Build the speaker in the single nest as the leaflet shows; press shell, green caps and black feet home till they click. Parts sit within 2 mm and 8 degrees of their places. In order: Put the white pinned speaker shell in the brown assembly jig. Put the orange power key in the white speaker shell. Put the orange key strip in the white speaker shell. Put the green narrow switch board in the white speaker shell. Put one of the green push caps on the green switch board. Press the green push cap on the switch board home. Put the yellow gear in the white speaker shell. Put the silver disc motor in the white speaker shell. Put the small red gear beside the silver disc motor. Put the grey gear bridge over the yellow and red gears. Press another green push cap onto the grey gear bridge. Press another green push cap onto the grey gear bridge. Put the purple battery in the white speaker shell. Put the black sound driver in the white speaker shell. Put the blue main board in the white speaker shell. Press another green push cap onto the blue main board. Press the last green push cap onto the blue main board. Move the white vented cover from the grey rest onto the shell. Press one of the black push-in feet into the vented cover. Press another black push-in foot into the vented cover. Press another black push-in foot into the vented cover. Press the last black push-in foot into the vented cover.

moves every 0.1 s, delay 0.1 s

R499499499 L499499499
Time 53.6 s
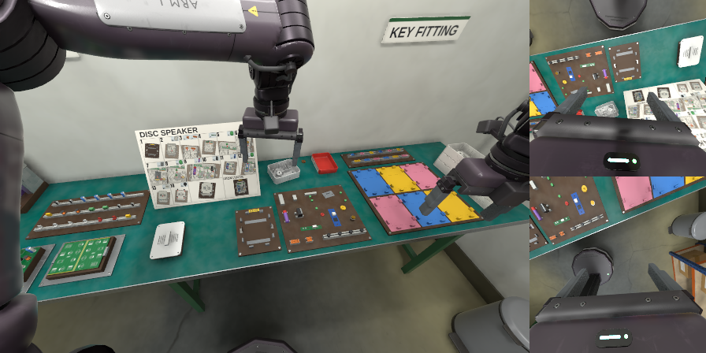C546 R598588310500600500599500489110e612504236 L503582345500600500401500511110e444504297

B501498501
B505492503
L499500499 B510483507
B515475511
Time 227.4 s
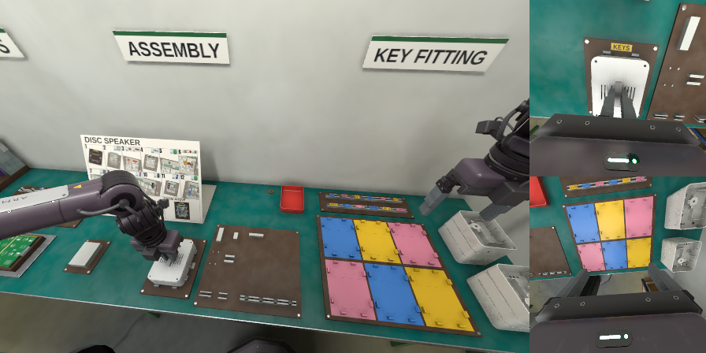C546 R598588310500600500599500489110e612503237 L430650313500600500600500491011e376554271

hold
hold
hold
L500497499
L500494499
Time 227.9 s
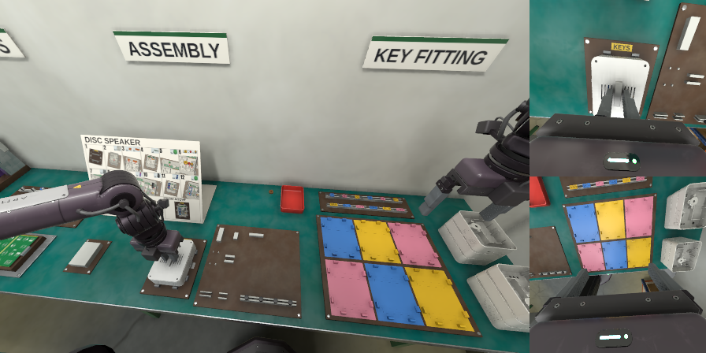C546 R598588310500600500599500489110e612503237 L430650313500600500600500491018e376554271

L500489499
L502485498500500500504
L510487495
L519491491
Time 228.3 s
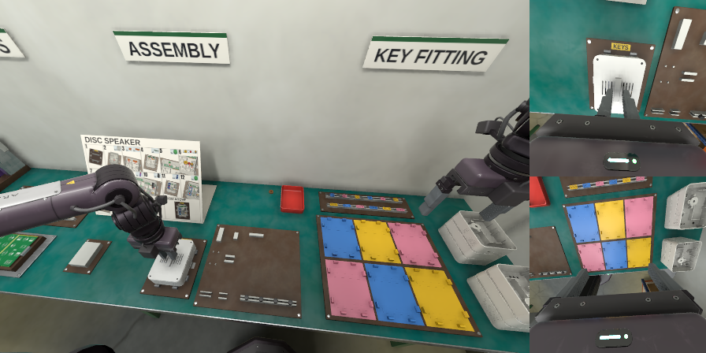C546 R598588310500600500599500489110e612503237 L431645313500600500600500491018e375554270

L530496486
L540499483
Re499499502 L546499480e522497536
Re499499501 L548499478e529493541
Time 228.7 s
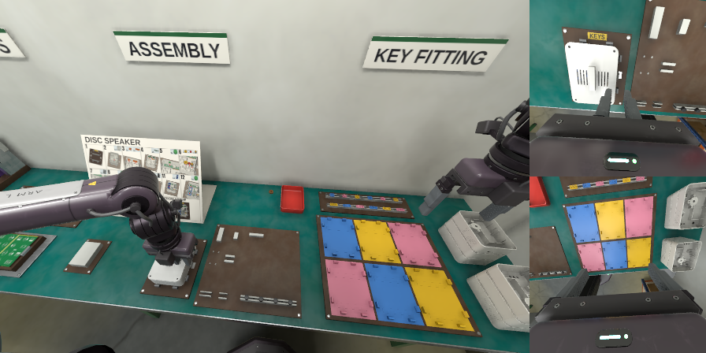C546 R598588310500600500599500489110e612503237 L445644307500600500600500491022e379554278

L548500478e536492544
L548501478e544491545
L548506479e550492543
L547512479e554503538
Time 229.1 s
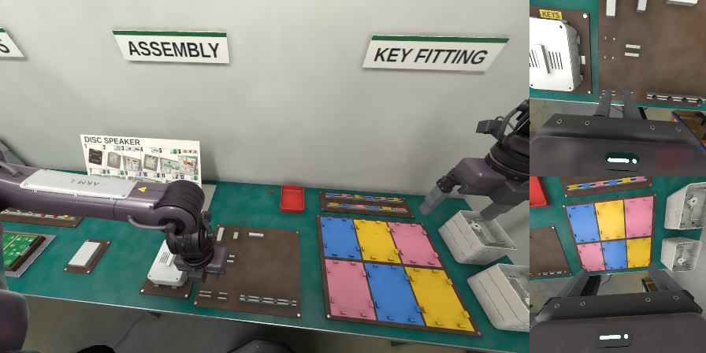C546 R598588310500600500599500489110e612503237 L466644297500600500600500491022e395550297

L543515480500500499500e552511530
L537513483
L526511487
L516508491
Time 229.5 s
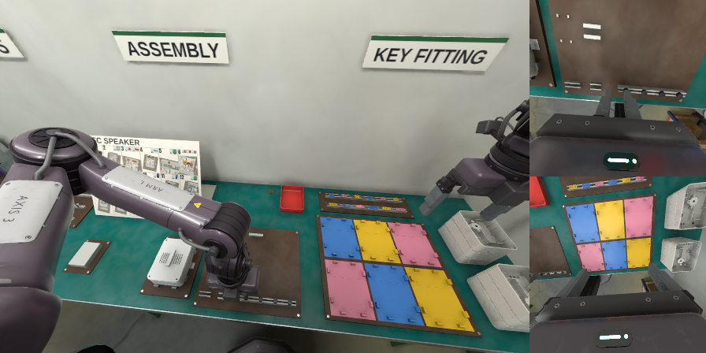C546 R598588310500600500599500489110e611503236 L484650290500600500600500491022e417553311

L507504496
hold
hold
hold
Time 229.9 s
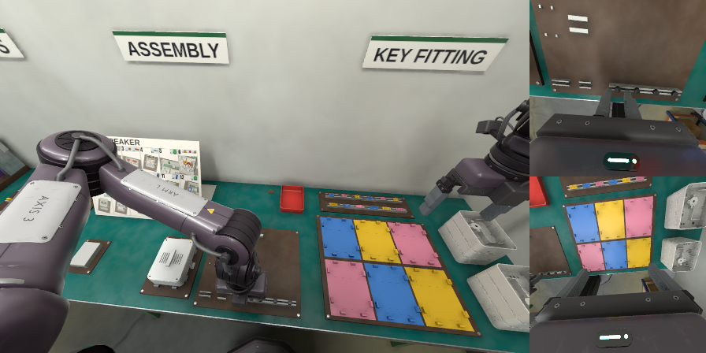C546 R598588310500600500599500489110e611503236 L487652288500600500600499491022e423555313

L500499499
hold
L499503499
L499508500
